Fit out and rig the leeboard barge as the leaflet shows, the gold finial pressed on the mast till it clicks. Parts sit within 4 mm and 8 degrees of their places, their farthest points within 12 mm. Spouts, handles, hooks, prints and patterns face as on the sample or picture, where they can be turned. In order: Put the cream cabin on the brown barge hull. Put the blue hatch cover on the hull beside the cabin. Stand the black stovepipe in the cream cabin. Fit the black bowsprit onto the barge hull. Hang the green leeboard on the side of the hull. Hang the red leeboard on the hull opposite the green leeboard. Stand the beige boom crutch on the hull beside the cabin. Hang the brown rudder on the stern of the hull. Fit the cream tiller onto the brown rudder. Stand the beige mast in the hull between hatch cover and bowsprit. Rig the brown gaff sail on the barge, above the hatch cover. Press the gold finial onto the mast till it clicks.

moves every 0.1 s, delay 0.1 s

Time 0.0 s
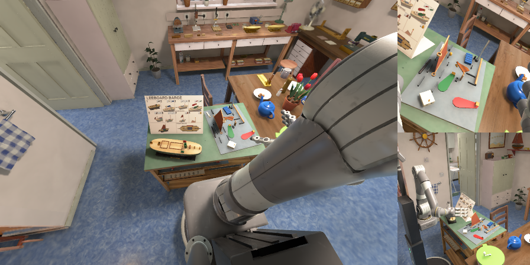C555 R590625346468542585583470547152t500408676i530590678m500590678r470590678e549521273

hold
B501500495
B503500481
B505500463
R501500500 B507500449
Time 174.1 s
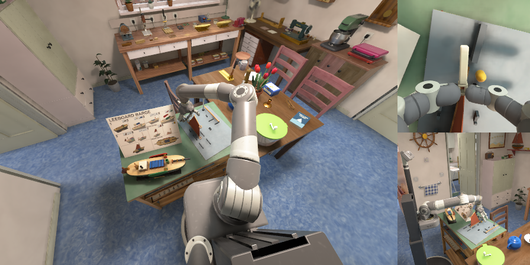C555 R483700427500600507573495568005t500484658i530597676m500512660r470598675e554596363

R502498501
hold
hold
R500489500
R500475500
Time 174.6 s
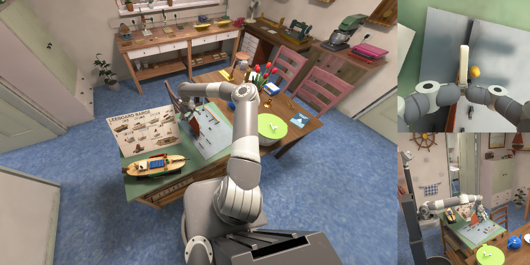C555 R484698427500600507573495568005t500484658i530597676m500512660r470598675e556595363

R500459500e504482494
R500449499
R499443497499501500500
R497442493500503500500
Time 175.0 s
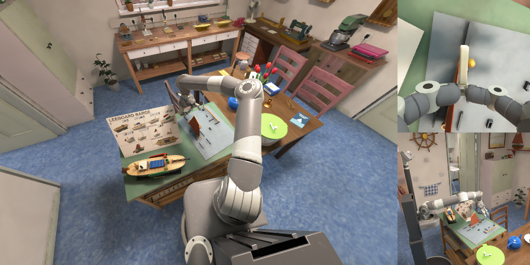C555 R484682427500600507573495568005t500484658i530597676m500512660r470598675e557587360

R492447482500508500500
R487455469500513500500
R481468458500518499500
R477480450500522499500
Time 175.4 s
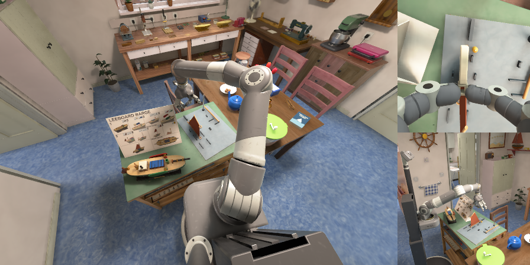C555 R481658419500600508581495559005t500484658i530597676m500512660r470598675e556570352

R476490446500524500500e485466478
R476497445500524500500e483470478
R475500445500524500500e477472478
R472500446500525500500e472474478
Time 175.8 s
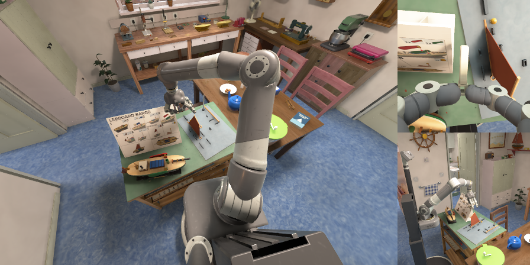C555 R471653397503600509596494527005t500484658i530597676m500512660r470598675e549554342

R469500448501525499500e468478480
R468501450501526499500
R465501451500526499500
R463499453500526499500
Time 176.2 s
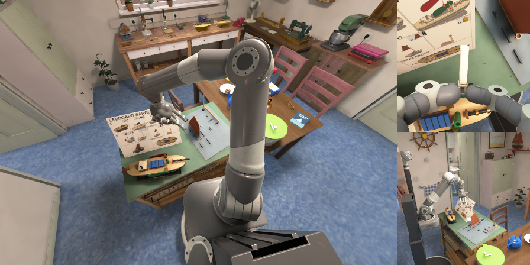C555 R458653373508599509599493487005t500484658i530597676m500512660r470598675e535543333

R461499455500526499500
R460501456500526500500e466504496
R458504458501526500500e469513506
R458507460500526499500e466520512
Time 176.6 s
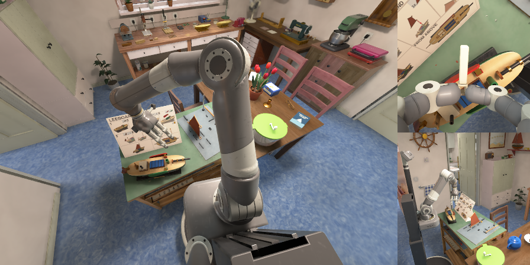C555 R441653353512599505586493449005t500484658i530597676m500512660r470598675e519541328

R456512463500525499500e462524512
R455518466500525499500e458526509
R455523470500524499500e456529505
R455527473501523500500e456532503
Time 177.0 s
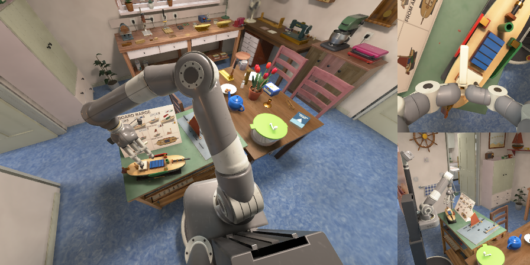C555 R421658336515599501560491420005t500484658i530597676m500512660r470598675e502552332

R456531477501521500500e460541508
R457532479500520500500e464550512
R464531484500517500500e470549511
R472528488500513501500e478540507
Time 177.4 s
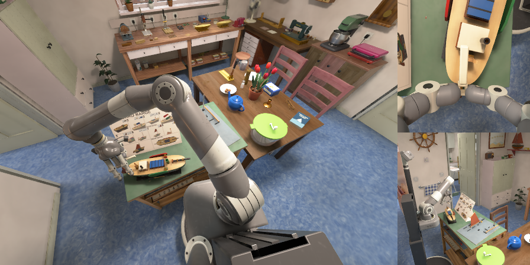C555 R402671325517598496530491405005t500484658i530597676m500512660r470598675e483570335

R484523493500508501500e487527504
R494519497500504501500e494515503
R499511501e499506503
R500504501
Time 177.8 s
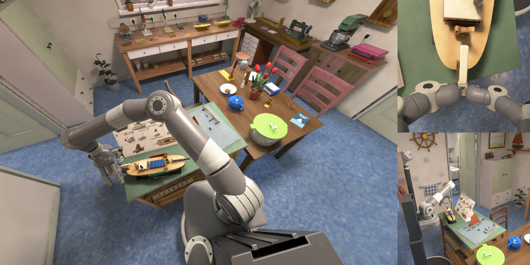C555 R393682321517598493516491402005t500484658i530597676m500512660r470598675e475583336

hold
hold
hold
hold
hold
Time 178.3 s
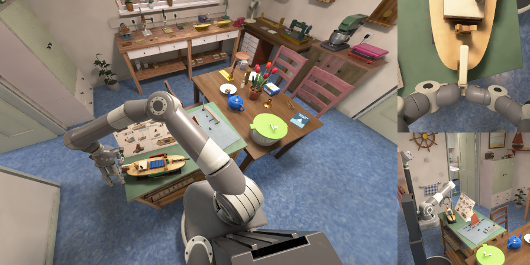C555 R393684321516599493517491402005t500484658i530597676m500512660r470598675e475584337

R500499500
hold
R501499500
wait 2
R500503500504500501500
R501505499507500502500
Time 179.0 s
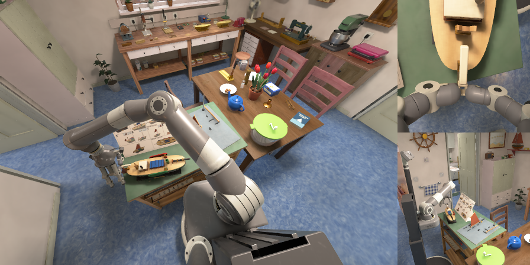C555 R393683321516599493517491402005t500484658i530597676m500512660r470598675e475583337

R501503498505500502500
hold
hold
hold
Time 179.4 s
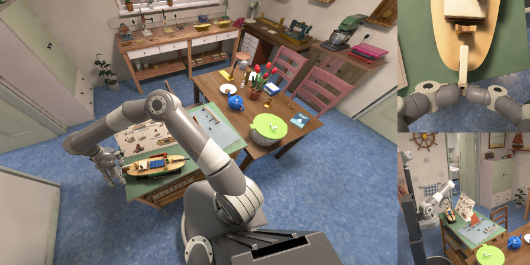C555 R393685321514599500517498401005t500484658i530597676m500512660r470598675e475581336

R500499499
hold
hold
R500500499
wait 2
